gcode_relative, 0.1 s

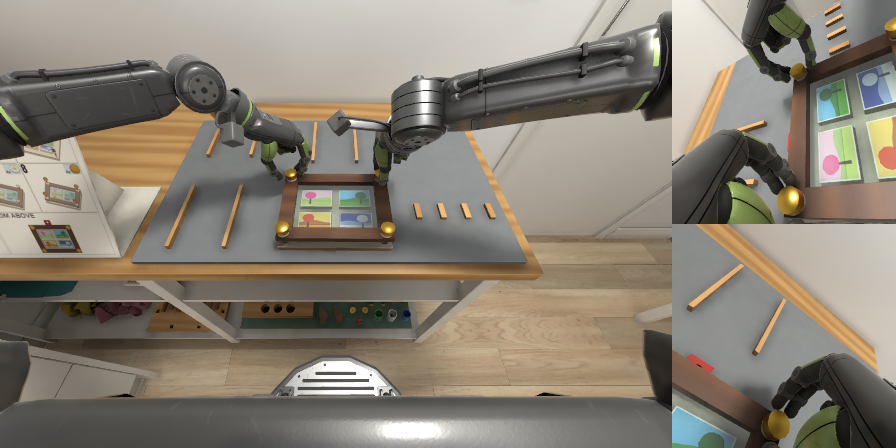R 502 -97 74, -1 -2 -100, 100 -5 0, 30, tips 15 25 124, 24 69 125, 6 69 125, -10 40 64, -22 40 57. L 504 99 75, 0 1 -100, -44 90 1, 29, tips 14 -25 124, 23 -69 126, 6 -69 125, -10 -41 62, -21 -40 56. Base. Head 0 54. Camera 95 1 451, 59 0 -81, 0 -100 0

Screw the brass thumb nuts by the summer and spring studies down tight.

T1 G91 G1 X0.1 Y-0.3 Z-0.6 A0.0 B-0.1 C7.6 S29.2
T1 M100 (ring) 0.0 -1.1 1.0
T2 G91 G1 X0.0 Y0.6 Z0.0 A-0.1 B0.0 C7.2 S29.2
T2 M100 (middle) 0.0 0.0 1.0
T2 M100 (ring) 0.0 0.0 1.0
T2 M100 (little) 0.0 1.0 0.2
